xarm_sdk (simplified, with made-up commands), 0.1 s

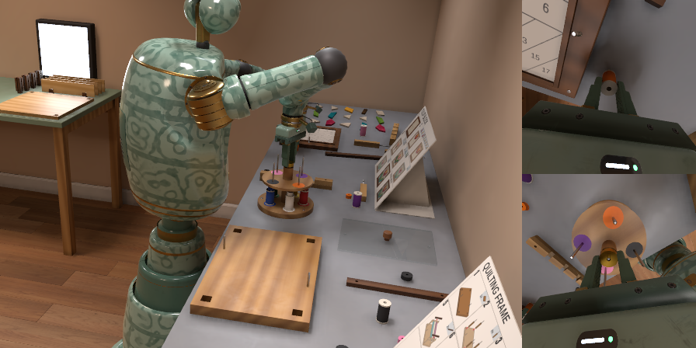R 351 23 159, 1 -1 -100, -73 -68 0, 29. L 530 541 46, -1 0 -100, -17 -99 0, 25. Base. Camera -117 -1552 778, 22 90 -38, 98 -21 6
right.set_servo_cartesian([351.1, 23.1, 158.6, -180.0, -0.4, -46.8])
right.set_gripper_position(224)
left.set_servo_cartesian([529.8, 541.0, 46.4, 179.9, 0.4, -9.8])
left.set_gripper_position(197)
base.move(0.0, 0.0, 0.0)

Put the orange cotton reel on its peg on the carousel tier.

right.set_servo_cartesian([352.0, 22.4, 160.2, -180.0, -0.4, -46.8])
right.set_gripper_position(178)
left.set_servo_cartesian([529.1, 541.3, 44.4, 180.0, 0.5, -9.8])
left.set_gripper_position(172)
